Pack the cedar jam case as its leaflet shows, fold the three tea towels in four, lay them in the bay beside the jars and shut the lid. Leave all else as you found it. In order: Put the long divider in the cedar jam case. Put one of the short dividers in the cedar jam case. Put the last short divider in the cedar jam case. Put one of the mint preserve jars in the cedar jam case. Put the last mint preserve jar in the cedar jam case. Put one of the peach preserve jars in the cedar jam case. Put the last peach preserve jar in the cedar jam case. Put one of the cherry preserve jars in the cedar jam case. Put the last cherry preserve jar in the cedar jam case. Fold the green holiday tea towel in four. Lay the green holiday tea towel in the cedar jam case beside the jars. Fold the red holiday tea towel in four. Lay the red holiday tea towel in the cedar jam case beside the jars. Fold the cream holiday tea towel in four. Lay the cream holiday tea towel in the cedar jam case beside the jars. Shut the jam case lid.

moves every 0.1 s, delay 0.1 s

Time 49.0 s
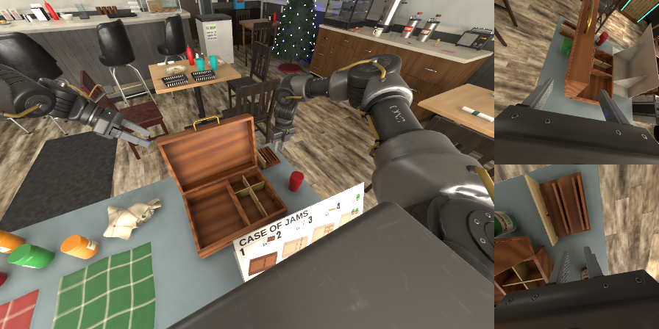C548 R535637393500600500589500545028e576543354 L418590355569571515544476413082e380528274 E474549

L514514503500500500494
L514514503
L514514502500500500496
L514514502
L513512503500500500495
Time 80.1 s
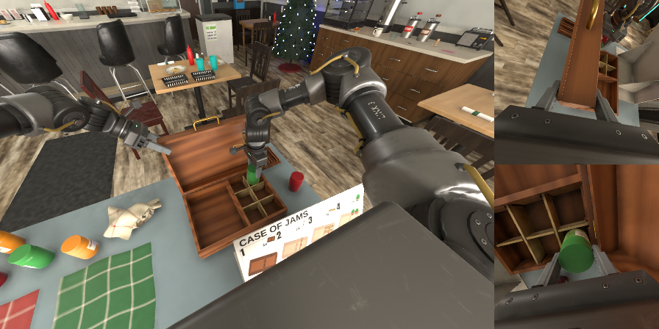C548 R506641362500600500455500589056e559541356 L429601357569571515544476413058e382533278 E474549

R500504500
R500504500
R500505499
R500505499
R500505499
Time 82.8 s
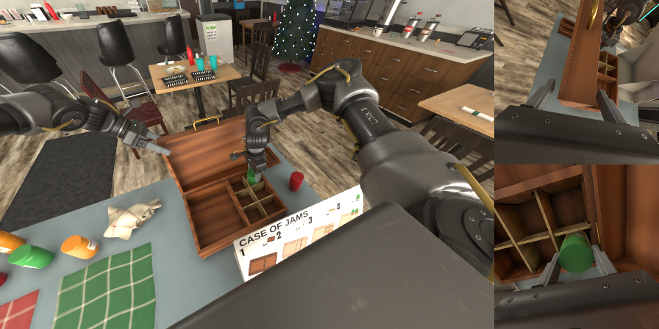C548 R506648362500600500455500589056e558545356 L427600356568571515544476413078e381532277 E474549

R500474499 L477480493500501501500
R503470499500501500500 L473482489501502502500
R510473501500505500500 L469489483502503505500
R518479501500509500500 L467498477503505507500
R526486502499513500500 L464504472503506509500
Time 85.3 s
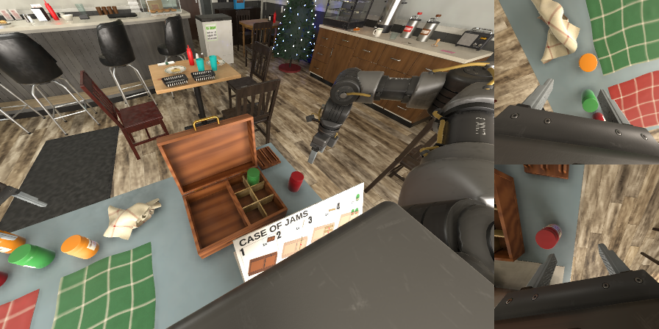C548 R574626372500600500572500570079e618541333 L338618292514599503486505401084e352531235 E474549

R514499502500508500500 L464520475499508507500
R507499501500504500500 L465519476499508507500e494515491
L467519478499508507500e494517490
Re498496501 L474515482499506506500e495514491
R500500500500500499500 L482509488499504504500
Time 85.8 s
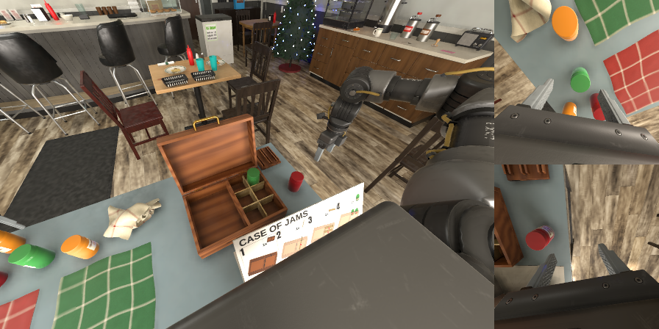C548 R579625373499600500579500562079e620541331 L321628280502600500471501404084e349539230 E474549

R500500500 L491504494
L497501498500501501500
hold
hold
hold
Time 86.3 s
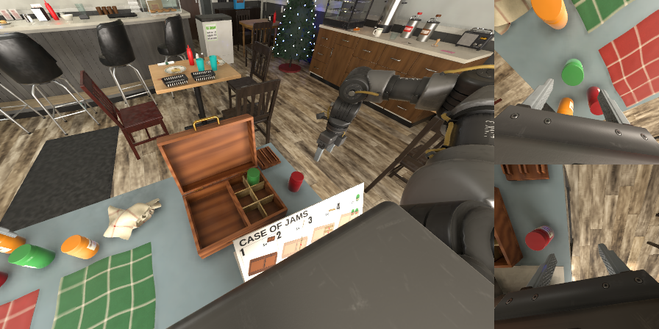C548 R579625373500600500579500562079e619540332 L317630278500600500468500405084e348540229 E474549

R499499500 L500500499
R498500501 L500500498 B500500498
R497500502 L499500497500499500500 B500500495
R497500502500499500500 L498500496 B500500492
R495500502 L498499494500499500500 B500500489
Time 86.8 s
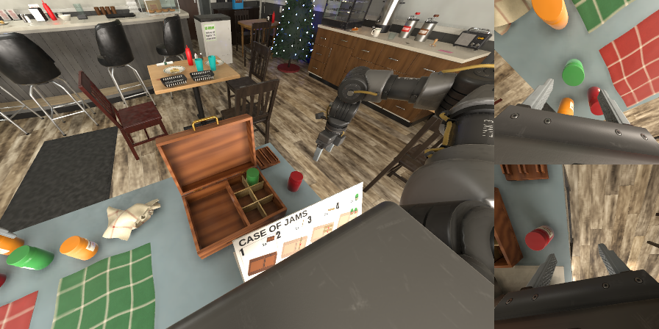C548 R578625374500600500578500563079e618540333 L317630277500600500469500405084e348540228 E474549

R492500503500498500500 L497499490500499500500 B500500487
R489500505 L496499487500498500500 B500500485
R486499507500498500500 L495500483500497500500 B500500483
R484499507500497501500 L495501480500497500500 B500500481
R481500508500496501500 L494500477500497500500 B500500479
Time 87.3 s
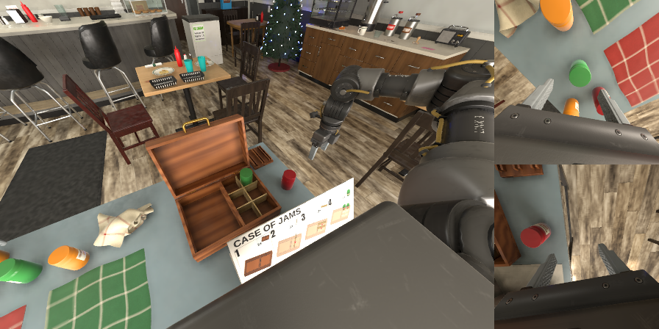C548 R572625376500600500576500565079e614539336 L315630270500600500473500404084e347540221 E474549

R480500508500496500500 L494500475500496500500 B500500478
R477500509500496500500 L493499473500496500500 B500500478
R475500509500496500500 L493500470500496500500 B500500477
R474500509500495500500 L493500468500495500500 B500500476
R473499509500495500500 L493500468500495500500 B500500476
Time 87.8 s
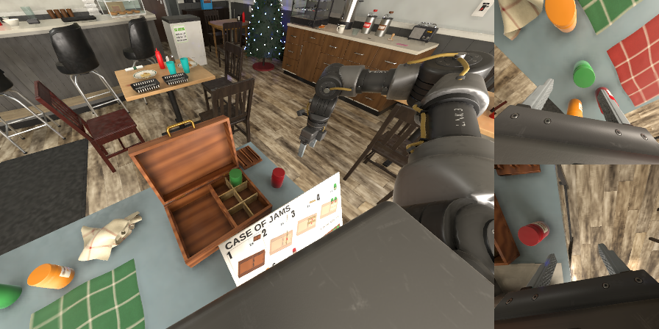C548 R560625381500600500571500571079e603537343 L312630255499600500480500402084e345541208 E474549

R473500509500495500500 L494500468500495500500 B500500477
R472500508501495500500 L495500467499495500500 B500500478
R473500508501495500500 L496500467500495499500 B500500479
R473500507500496500500 L496500468500496500500 B500500480
R475500506500496500500 L496500469500496500500 B500500482
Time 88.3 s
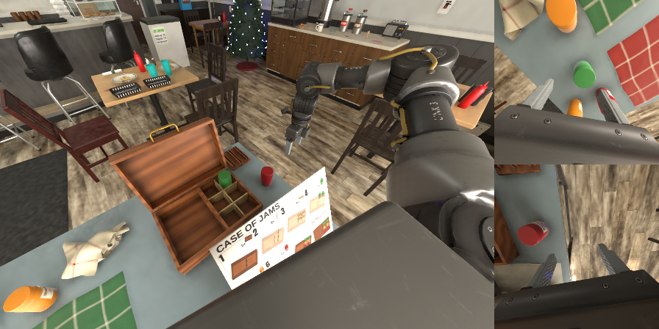C548 R546625385500600500565500576079e591536349 L309630239500600500488500401084e345543194 E474549

R475499506500496501500 L497500472500496500500 B500500483
R478500505500496501500 L498500474500496500500 B500500485
R480500504500496500500e479496506 L499500477500496500500 B500500488
R482500503500497500500 L499500479499497500500 B500500491
R483499503500497500500 L499500481500497500500 B500500493
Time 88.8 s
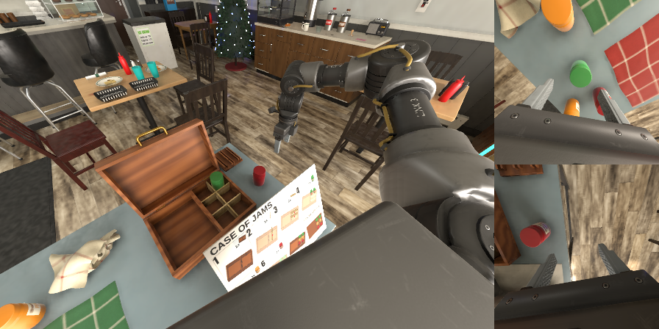C548 R535625387500600500559500581079e580535352 L308630226500600500495500400084e347546183 E474549

R488500502 L499500485500498500500 B500500495
R491500502501498500500 L500500488
R493500501 L500499491500499500500
R494500501500499500500 L500499493
R496500501 L500500495500499500500
